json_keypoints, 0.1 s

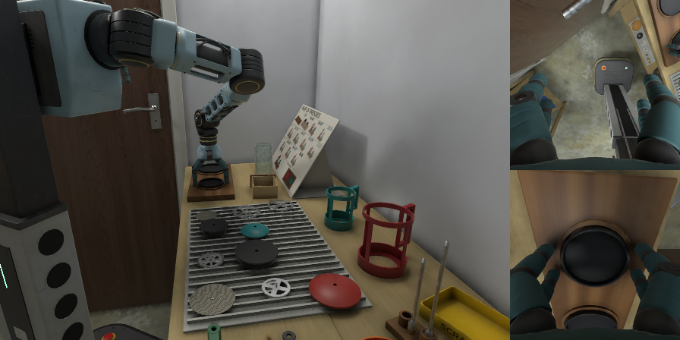R 442 -161 803, 0 0 -100, -57 82 0, 97, tips 19 -57 131, 19 56 131, -19 57 131, -19 -57 131. L 403 217 1149, 0 0 -100, 0 -100 0, 112, tips 19 66 131, 19 -66 131, -19 -66 131, -19 66 131. Base. Camera -480 -759 1201, 86 40 -32, 42 -91 -1
{"right": {"points": [441.5, -160.6, 922.7, 474.9, -209.0, 802.8, 408.5, -112.4, 802.6], "thumb": [19.1, -57.1, 131.3], "index": [18.6, 56.3, 131.4], "middle": [-18.6, 56.6, 131.3], "ring": [-18.6, -56.9, 131.3]}, "left": {"points": [403.5, 217.4, 1268.7, 403.2, 151.5, 1148.8, 403.2, 283.2, 1148.7], "thumb": [18.6, 66.1, 131.0], "index": [18.6, -66.1, 131.0], "middle": [-18.6, -66.1, 131.0], "ring": [-18.6, 66.1, 131.0]}, "base": [0.0, 0.0, 0.000]}

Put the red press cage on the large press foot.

{"right": {"points": [436.4, -176.2, 957.7, 472.1, -231.7, 837.8, 400.9, -120.9, 837.6], "thumb": [18.1, -65.5, 131.2], "index": [18.6, 65.9, 131.4], "middle": [-18.6, 66.1, 131.2], "ring": [-18.6, -66.4, 131.3]}, "left": {"points": [403.4, 217.4, 1268.8, 403.1, 151.5, 1148.9, 403.1, 283.2, 1148.8]}}
